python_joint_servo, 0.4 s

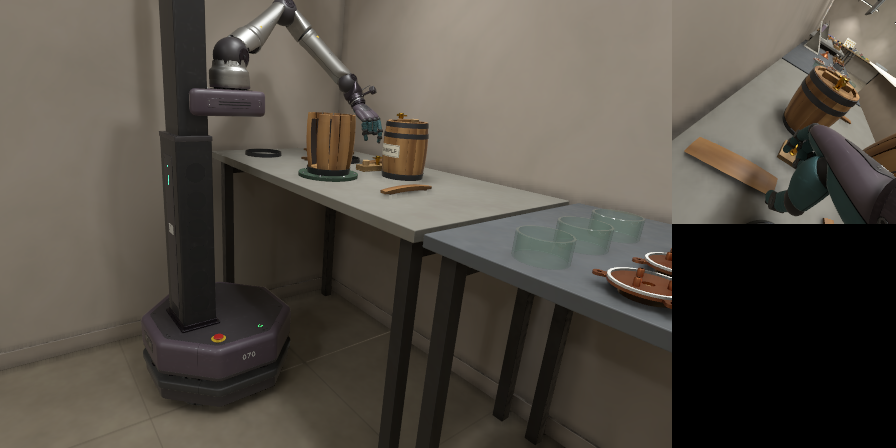R joints -26 58 -41 95 -8 29 105, 580 -139 905, 17 0 -99, -3 -100 0, 40, tips 15 9 124, 15 85 125, 6 43 74, -10 40 66, -21 40 60. Torso joints 747. Base. Camera -561 -1413 1073, 59 76 -29, 80 -60 6
arm.servo_j([-0.452, 1.018, -0.714, 1.651, -0.136, 0.502, 1.828])
arm.gripper.move(0.040)
arm.move_thumb(0.015, 0.009, 0.124)
arm.move_index(0.015, 0.085, 0.125)
arm.move_middle(0.006, 0.043, 0.074)
arm.move_ring(-0.010, 0.040, 0.066)
arm.move_little(-0.021, 0.040, 0.060)
torso.move(0.747)
base.move(0.000, 0.000, 0.000)

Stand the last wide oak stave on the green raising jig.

arm.servo_j([-0.439, 1.152, -0.691, 1.619, -0.100, 0.424, 1.877])
arm.move_middle(0.006, 0.044, 0.074)
arm.move_little(-0.021, 0.040, 0.059)
